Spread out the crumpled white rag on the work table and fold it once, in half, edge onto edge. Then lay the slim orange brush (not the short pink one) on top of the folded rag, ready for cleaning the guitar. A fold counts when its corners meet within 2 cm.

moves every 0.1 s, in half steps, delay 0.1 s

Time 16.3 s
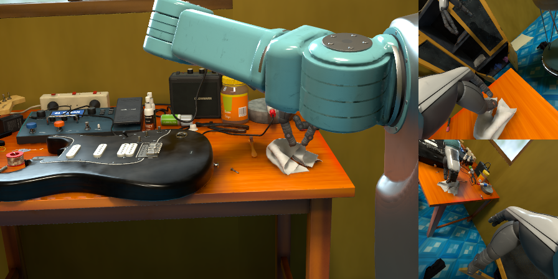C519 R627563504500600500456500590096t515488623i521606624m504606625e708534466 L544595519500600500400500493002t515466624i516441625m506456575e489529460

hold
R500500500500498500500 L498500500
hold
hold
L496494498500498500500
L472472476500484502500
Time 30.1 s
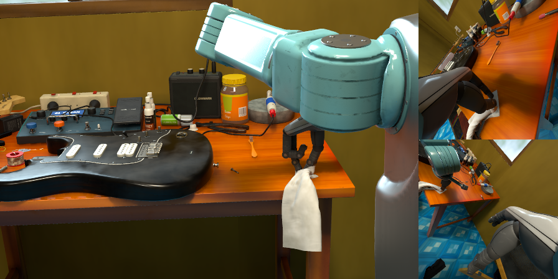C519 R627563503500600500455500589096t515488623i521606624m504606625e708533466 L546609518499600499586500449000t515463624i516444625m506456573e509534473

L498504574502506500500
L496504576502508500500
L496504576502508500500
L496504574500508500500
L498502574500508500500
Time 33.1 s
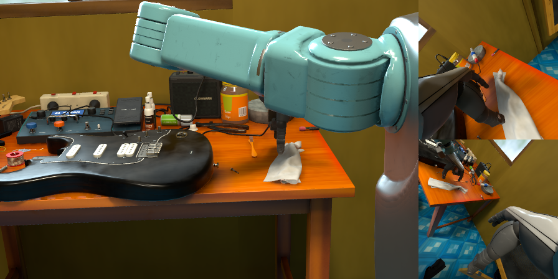C519 R627563504500600500455500589096t515488623i521606624m504606625e708533465 L535599529500600501495501400049t515497625i515410626m506456574e484530455

L486504468500536500500e472496464
L492502480500524500500
hold
hold
L500500500
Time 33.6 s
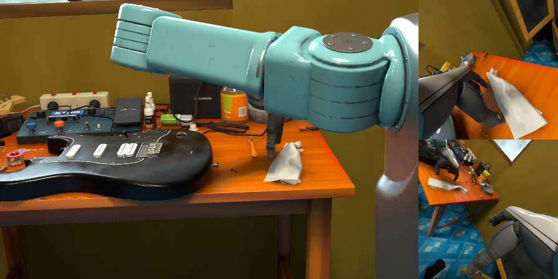C519 R627563504500600500455500589096t515488623i521606624m504606625e708533465 L532600524500600502474502403049t515497625i515410626m506456574e478530448

hold
L500510500
L500528500498500500500
L500540498
L500540498
L500532500
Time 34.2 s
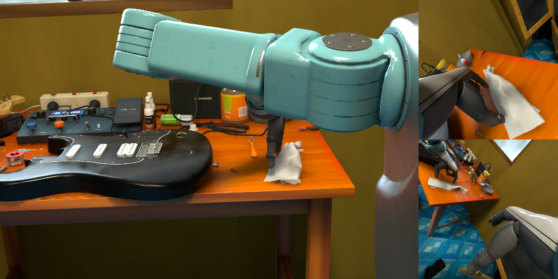C519 R627563504500600500455500589096t515488623i521606624m504606625e708533465 L533605524500600501474501403049t515497625i515410626m506456574e479532449

L500522500
L500512500
hold
hold
Lt500494500i500505500m500500499
Lt500489500i500510500m500500497
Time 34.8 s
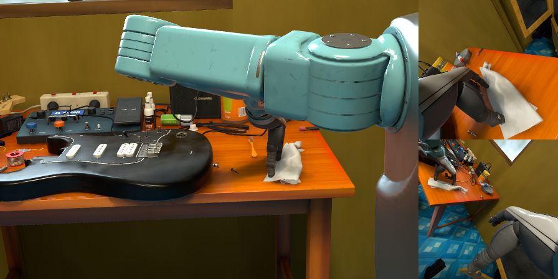C519 R627563504500600500455500589096t515488623i521606624m504606625e708533465 L533609524500600501474501403049t515497625i515410626m506456574e479535450

L500502500t501487500i501512500
L504506500t500491500m500500497
L520508504498494500500t500493499i500506499m500500497
L540508508498488500500m500500497
L556506510500484500500m500500497
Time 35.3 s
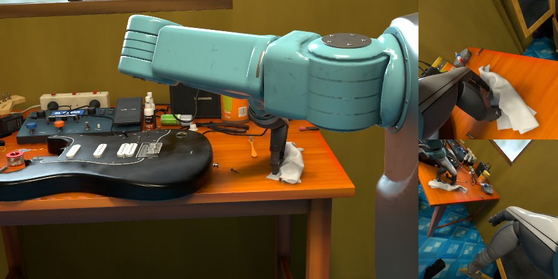C519 R627563503500600501455500589096t515488623i521606624m504606625e708533465 L535610524500600500477500403029t514484624i516424625m507456569e480535451

L564506508500484500500t501498500i500501500
L566506510500482500500m500500501
L564506510500482500500m500500502
L566506510500482500500m500500503
L568506508500480500500m500500503
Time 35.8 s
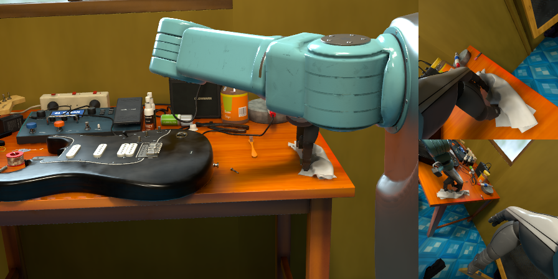C519 R627563503500600500455500589096t515488623i521606624m504606625e708533465 L551610527500600500492500400026t514481624i515426625m507456569e490537462

L566506506500478500500
L560506506500478500500m500500502
L538506502500484500500
hold
L502506498t501501501i500499501m500500501
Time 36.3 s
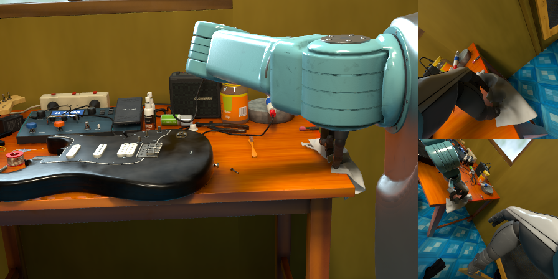C519 R627563503500600500455500589096t515488623i521606624m504606625e708533465 L565610528500600500508500400025t514481624i515425625m507456572e504540471

hold
hold
Lt501499500i500501500
hold
hold
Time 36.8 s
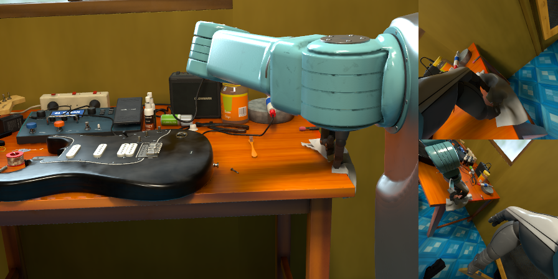C519 R627563503500600500455500589096t515488623i521606624m504606625e708533465 L565610528500600501509501400025t514481624i515425625m507456573e504540471

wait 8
L500508492500504500500t501503500i500498500m500500501
L500508484500508500500t501510501i500490501
L500508476498508500500t501517500i500485500m500500501
L500508476498508500500t500517500i500486500m500500501
L500508476500510500500t500514499i500489499
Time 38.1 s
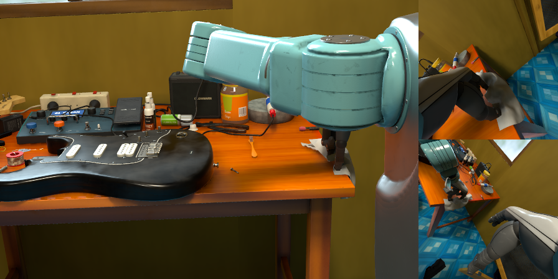C519 R627563503500600500455500589096t515488623i521606624m504606625e708533465 L565609526500600501504501400036t515487625i515417626m506456573e502540470

L500508476500510500500t501510499
L500506476500510502500
L500506476500510502500i500501500
L500506476500510500500t500501500i501500500
L500506476500510500500t500493501i500506501m500500499
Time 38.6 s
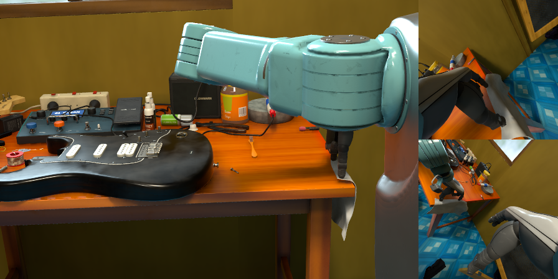C519 R627563504500600500455500589096t515488623i521606624m504606625e708533465 L566610520500600501496501400055t515501624i515407625m506456574e499540468

L500508476498510500500t500486501i500511501m500500497
L498508478498510500500t501485501i501513501
L498508484500506500500t501491500i501508500m500500497
Li500504500m500500497
Li500502499m500500497
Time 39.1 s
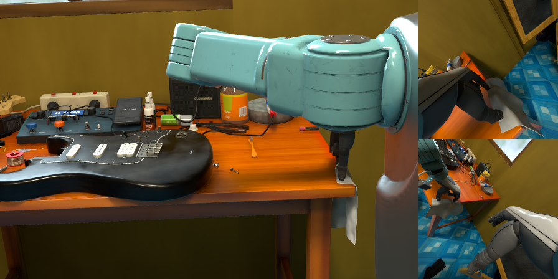C519 R627563503500600500455500589096t515488623i521606624m504606625e708533465 L566609515500600501488501401037t515489625i516418626m507456571e496540466

L498510498t500497500m500500497
hold
Li500501500m499500500
Lm500500502
Lm500500503
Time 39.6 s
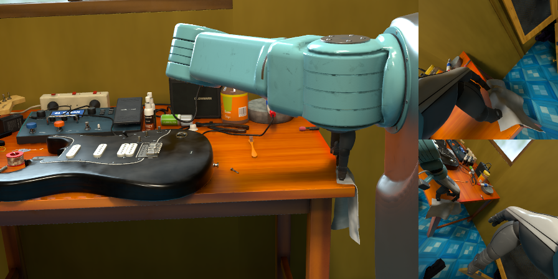C519 R627563503500600500455500589096t515488623i521606624m504606625e708533465 L566610515500600500488500401035t515487624i515419625m506456567e496540466

hold
Lm500500502
Lm500500502
hold
hold
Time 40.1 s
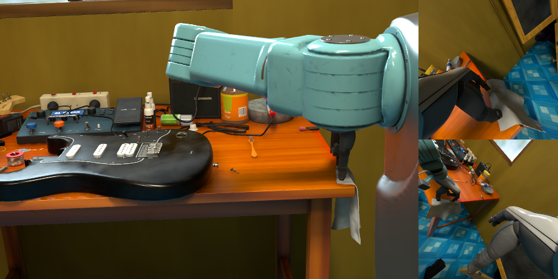C519 R627563503500600500455500589096t515488623i521606624m504606625e708533465 L566610515500600500488501401035t515488624i515419625m506456571e496540466

Lm500500501
hold
hold
hold
L496510502500502500500t501499500i499500500
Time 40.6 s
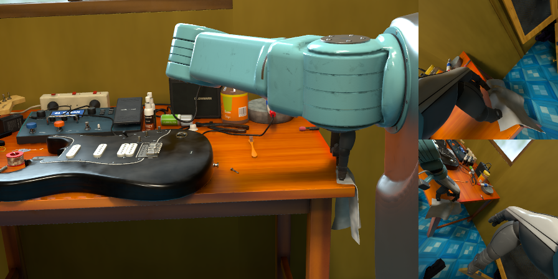C519 R627563503500600500455500589096t515488623i521606624m504606625e708533465 L566610515500600500488501401035t515488624i515419625m506456573e496540466

L492510520500508500500t501502500i500497500m500500501
L488510540500516500500t500507500i500491500
L486510548500522500500t499510500i500488500m500500502
L484510546500526500500t499509500i500489500m500500501
L482510542500530500500t499506500i500492500
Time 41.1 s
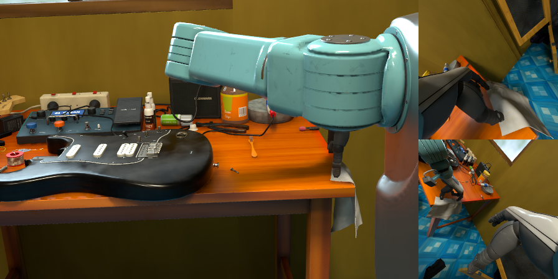C519 R627563503500600500455500589096t515488623i521606624m504606625e708533465 L565610521500600500478500403046t515495624i515412625m506456574e496539466

L482508542500534500500t500503500i500495500
L484508538500536500500
L486508534500536500500t500499500i501500500
L484508532500536500500t500490501i501509501m500500498
L484506530500536500500t500481501i501518501m500500497
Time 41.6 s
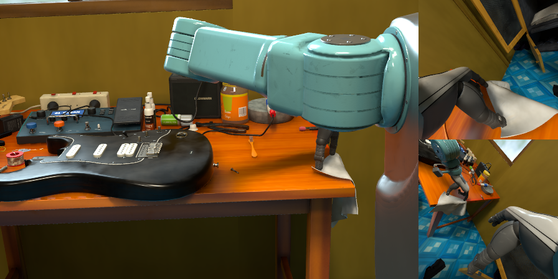C519 R627563503500600500455500589096t515488623i521606624m504606625e708533465 L561610531501600500450501413056t516502624i515406626m506456574e496538466

L484506528500536502500t500477500i500521500m500500497
L484508526500536500500t500486499i500512499m500500497
L482508524498536500500t500488498i500511498m500500497
L480508520498536500500t500492498i500508498m500500497
L482506516500536500500t499496499i500504499m500500497
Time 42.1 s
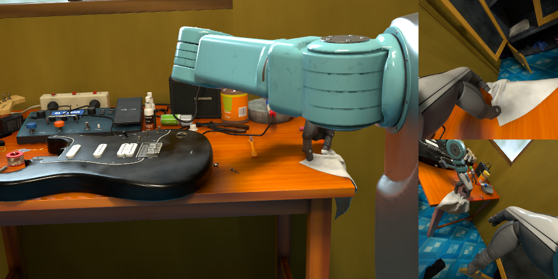C519 R627563503500600500455500589096t515488623i521606624m504606625e708533465 L557609539501600500425500434023t516479624i516427625m506456570e499542468

L482506512500536500500i500501500m500500497
L478504510500536500500t499501501
L478504508500534500500i500499501m500500501
L486504506500522500500m500500502
Lm500500503
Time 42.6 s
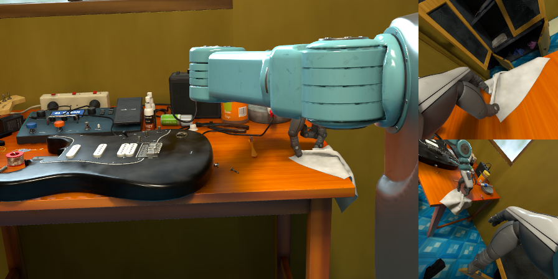C519 R627563503500600500455500589096t515488623i521606624m504606625e708533465 L552610542501600500408501460017t516475624i516431625m506456566e504549470

Lm500500503
Lm500500503
Li499500500
Lm500500502
hold
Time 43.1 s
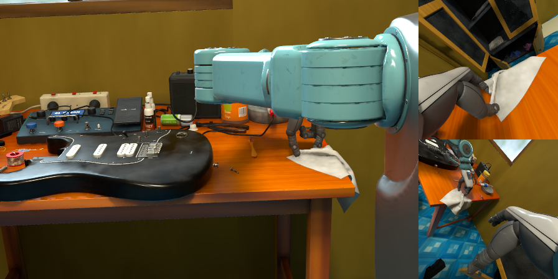C519 R627563503500600500455500589096t515488623i521606624m504606625e708533465 L552610542501600500407501464017t516475624i516430625m506456571e505549471

hold
Lm500500501
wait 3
Lt500504501i500497501m500500501
Lt500512501i500489501
Lt500521501i500480501m500500502
Lt500521500i500480500
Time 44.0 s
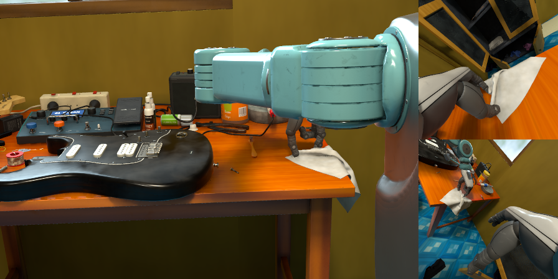C519 R627563503500600500455500589096t515488623i521606624m504606625e708533465 L552609543501600500407501464025t515481625i515424626m506457573e505549471

L498506498t500518499i500484499
Lt500513498i500490498
hold
Lt500500499i500499500
Lt500489501i500509501m500500498
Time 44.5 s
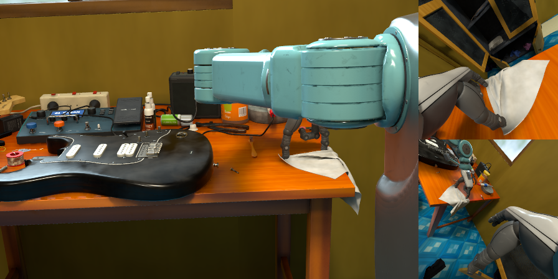C519 R627563503500600500455500589096t515488623i521606624m504606625e708533465 L552610542501600500407501464058t515503624i515404625m506457574e505549471

Lt501483501i501516501m500500497
Lt501484501i501515501m500500497
L500506500m500500497
Lt500493500i500505500m500500497
L500506500i500503499m500500497
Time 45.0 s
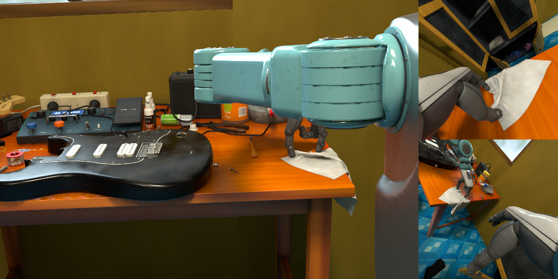C519 R627563503500600500455500589096t515488623i521606624m504606625e708533465 L552609542501600500407501464034t516486625i516419626m506457570e505549471

Lm500500497
Li500502500
Lm500499500
Lm500500502
Lt500498500m500500503
